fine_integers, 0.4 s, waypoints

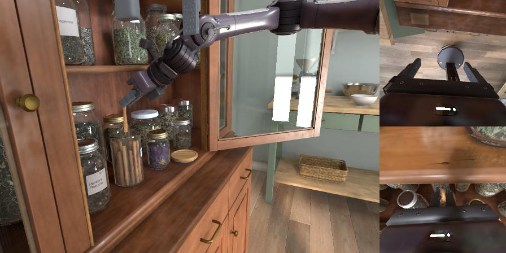R 732 -56 251, 83 7 -55, 9 -100 0, 13. L 426 190 395, 0 0 -100, 0 -100 0, 110. Camera 278 417 342, 46 -85 -26, -88 -47 -2
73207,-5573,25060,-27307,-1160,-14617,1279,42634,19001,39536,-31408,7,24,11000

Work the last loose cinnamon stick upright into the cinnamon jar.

73727,-5432,21152,-27278,-1176,-14650,814,42597,18971,39559,-31407,4,9,11000
